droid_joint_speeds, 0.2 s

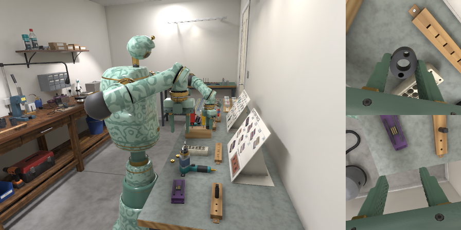R joints 121 86 -100 121 148 -131 -2, 331 -413 326, 0 0 -100, 100 -8 0, 48. L joints 89 30 -101 97 112 -91 -59, 459 125 139, 0 -1 -100, 44 -90 1, 37. Torso joints 421. Base. Camera 419 -1145 613, -15 94 -29, 99 14 -4

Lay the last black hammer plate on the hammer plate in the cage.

[0.00, 0.00, 0.00, 0.00, 0.00, 0.00, 0.00, 0.57, 0.17, -0.49, -0.11, 0.13, 0.10, 0.03, 1.26, 0.76, 0.000, 0.000, 0.000, 0.00]
